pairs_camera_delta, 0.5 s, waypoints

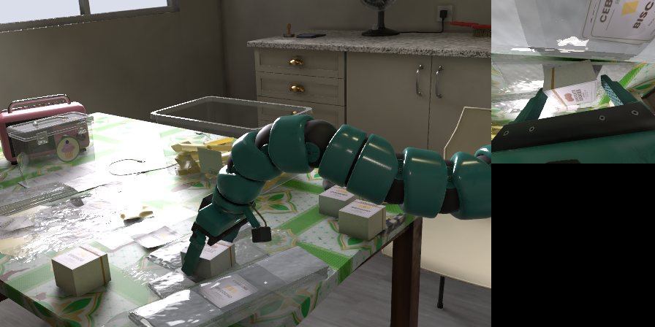R -68 165 1022, -34 77 54, -57 29 -77, 100. Camera 1266, -6 -95 -32

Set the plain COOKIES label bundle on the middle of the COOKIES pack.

position x=+12 y=-50 z=-15 rotation rx=-0.1 ry=-0.1 rz=-0.3 grip=+10
